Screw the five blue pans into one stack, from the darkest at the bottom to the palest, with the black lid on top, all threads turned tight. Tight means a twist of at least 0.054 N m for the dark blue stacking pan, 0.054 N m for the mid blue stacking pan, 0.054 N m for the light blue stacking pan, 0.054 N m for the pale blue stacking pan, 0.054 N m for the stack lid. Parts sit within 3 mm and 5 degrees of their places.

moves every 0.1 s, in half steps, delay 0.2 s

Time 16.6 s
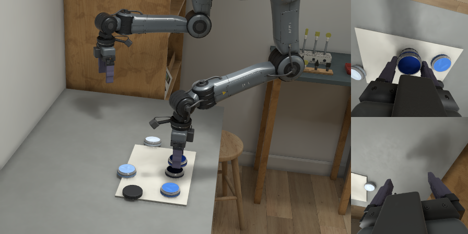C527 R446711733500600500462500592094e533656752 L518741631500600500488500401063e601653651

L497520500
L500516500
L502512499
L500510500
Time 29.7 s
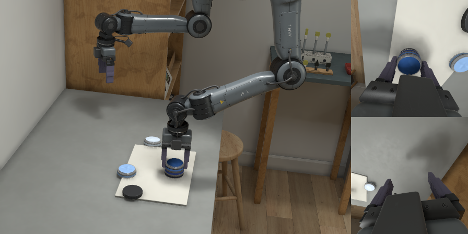C527 R446711733500600500462500592094e533656752 L516744630500600500401500511063e598654634

L498506501499594498500
L498506501499594498500
L498506501500594500500
L501506502500594500500
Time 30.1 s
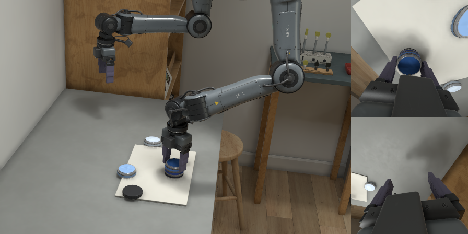C527 R446711732500600500462500592094e533656752 L516744630500600500432500574063e595652622

L501506502498594501500
L501506502500594500500
L501506502499594498500
L501506502497594500500
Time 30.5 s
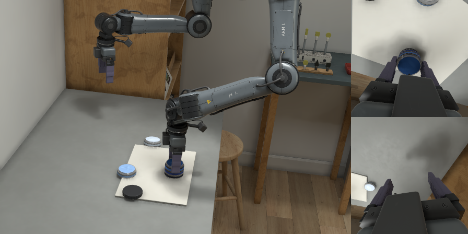C527 R446711732500600500462500592094e533656752 L516744631499600500497500600063e589649610

L501506502498594501500
L501506502500594500500
L501506502498594501500
L501506502498594501500
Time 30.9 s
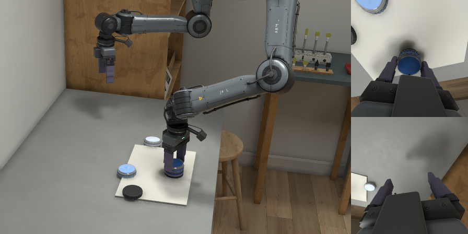C527 R446711732500600500462500592094e533656752 L516744631500600500563500578063e582645600

L503506500500590500500
L503506500498584501500
L503506500498568501500
L503506500500552500500
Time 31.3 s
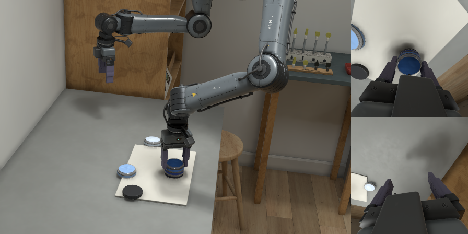C527 R446711733500600500462500592094e533656752 L516744631500600500598500520063e575640594

L503508500500536500500
L503506500500524500500
L503506500500514500500
hold
